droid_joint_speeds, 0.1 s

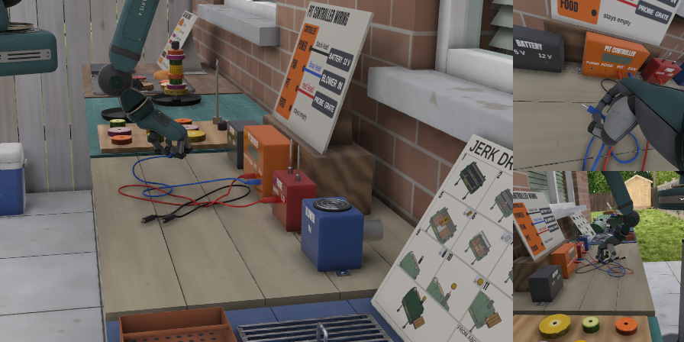R joints 22 61 140 -58 40, 401 -99 61, 25 31 -92, 60 -79 -10, 0, tips 18 35 106, 19 55 108, 6 45 63. Torso joints 788. Base. Camera -503 -1612 514, 58 77 -26, 80 -60 1

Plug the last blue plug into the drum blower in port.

[0.63, -0.11, -0.11, 0.40, 0.08, 1.00, 0.000, 0.000, 0.000, 0.000, 0.000, 0.000, 0.000, 0.000, 0.000, 0.000, 0.000, 0.000, 0.00]
